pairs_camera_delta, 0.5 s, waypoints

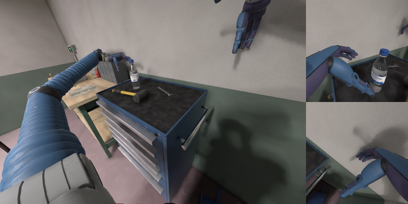R 342 -217 409, 10 84 53, 67 -45 59, 116, tips 15 -27 139, 23 111 142, 6 111 142, -11 111 137. L -219 -284 813, 68 72 -12, -71 61 -34, 116, tips 15 27 139, 23 -111 142, 6 -111 142, -11 -112 137. Camera 330, -10 -84 -53

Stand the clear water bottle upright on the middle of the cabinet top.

R: position x=+0 y=+0 z=+1 | L: position x=+49 y=+54 z=-28 rotation rx=-0.1 ry=-0.1 rz=+0.1 grip=-18 thumb thumb_x=+0 thumb_y=-13 thumb_z=+2 index index_x=+0 index_y=+15 index_z=+0 middle middle_x=+0 middle_y=+15 middle_z=+0 ring ring_x=+0 ring_y=+15 ring_z=+0
